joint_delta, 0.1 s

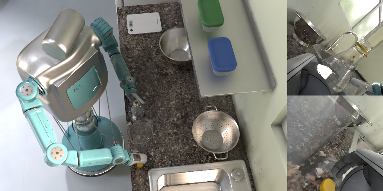R joints 74 27 -100 77 -114 33 -163, 542 -75 933, 0 0 -100, 72 70 0, 56, tips 15 11 124, 24 82 125, 6 82 125. L joints -19 23 -21 116 -45 4 149, 374 82 1023, 37 -93 0, -93 -37 4, 24, tips 17 -33 122, 22 -80 125, 4 -64 123. Torso joints 426. Camera 946 -515 2658, -32 38 -86, 77 63 -1

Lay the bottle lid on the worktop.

R526515508536504529516499t500500500i500500500m500500500 L519534491520516475511485t497486496i501505500m500502499
